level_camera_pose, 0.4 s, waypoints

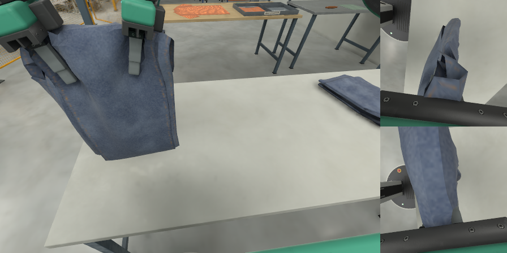R -116 169 339, -26 96 -6, -25 0 97, 14. L -236 173 309, 20 98 4, -26 1 97, 11. Base. Head -7 46. Camera 1372, 0 72 69, 100 0 0
R471542335474596494475500597014 L441543327520598504474501597011 B500500500 E500500

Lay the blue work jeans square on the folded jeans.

R471542335474596493474500597008 L441543327520598504474501597007 B501450501
